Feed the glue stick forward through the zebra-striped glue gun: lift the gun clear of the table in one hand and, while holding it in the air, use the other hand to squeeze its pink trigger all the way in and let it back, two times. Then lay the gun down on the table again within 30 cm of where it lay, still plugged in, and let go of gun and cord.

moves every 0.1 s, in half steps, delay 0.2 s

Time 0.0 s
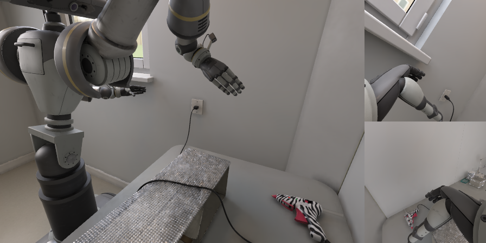C522 R537527391569571513519500402080t513490603i518589604m503590605r489590602l476588586e496448349 L432562516589514457455524414080t513510603i518411604m503411605r489410602l476412586e316548479

hold
R502500500
R511500496504504499500
R526502487508510500500e510518478
R542504477513516502500e517532462
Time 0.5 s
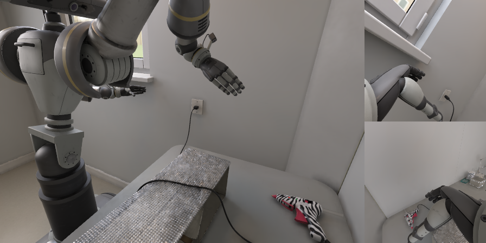C522 R537527391569571513519500402080t513490603i518589604m503590605r489590602l476588586e496448349 L432562516589514457455524414080t513510603i518411604m503411605r489410602l476412586e316548479

R559510468515522503500e521544453
R571518457517528503500e526558448
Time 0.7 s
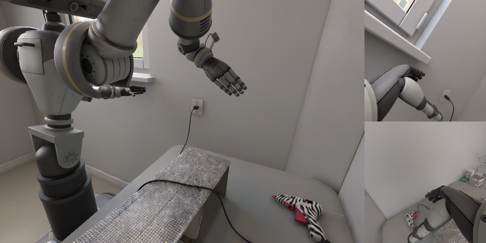C522 R540527390570570513515503401080t513490603i518589604m503590605r489590602l476588586e497450347 L432562516589514457455524414080t513510603i518411604m503411605r489410602l476412586e316548479

R579532448519532504500e532572445
R586548438520536506500e536584446
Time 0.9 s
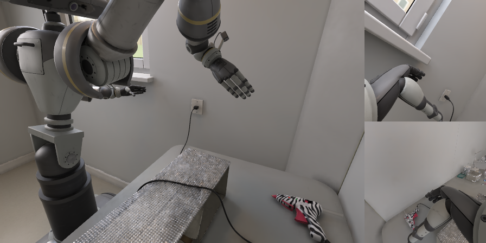C522 R546528386570570511508509401080t513490603i518589604m503590605r489590602l476588586e499454342 L432562516589514457455524414080t513510603i518411604m503411605r489410602l476412586e316548479

R585568432516536511500e540600455
R579588436513534514500e540608468
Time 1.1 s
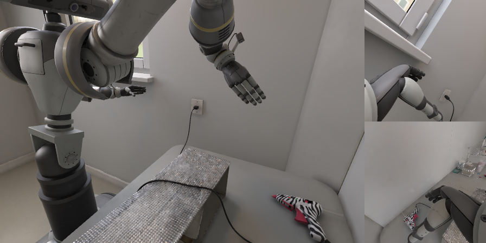C522 R554531381570571508496516401080t513490603i518589604m503590605r489590602l476588586e503462336 L432562517589514457455524414080t513510603i518411604m503411605r489410602l476412586e316548479

R568606444509532515500e541612482
R559614456503528516500e540612498
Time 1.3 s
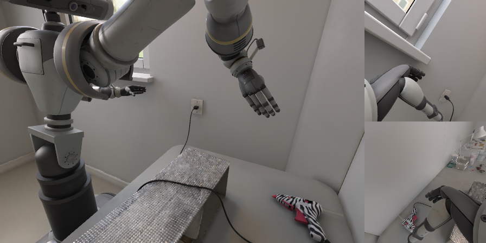C522 R563538373568573503481522404080t513490603i518589604m503590605r489590602l476588586e507473331 L432562516589514457455524414080t513510603i518411604m503411605r489410602l476412586e316548479

R549618470499522516500e540608519
R543616490495516515500e540602537
